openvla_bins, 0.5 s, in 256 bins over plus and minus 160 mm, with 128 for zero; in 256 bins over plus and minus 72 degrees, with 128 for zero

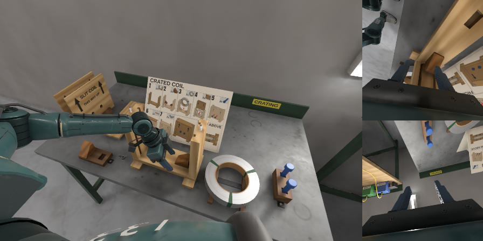R 448 71 353, 24 5 97, -94 -24 24, 60. L -41 152 643, 40 68 61, 8 -69 72, 62. Base. Head 19 43. Camera 679, 0 -73 -69

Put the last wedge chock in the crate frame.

128 128 128 128 128 128 139 38 140 114 128 90 91 144 128 128 128 128 128
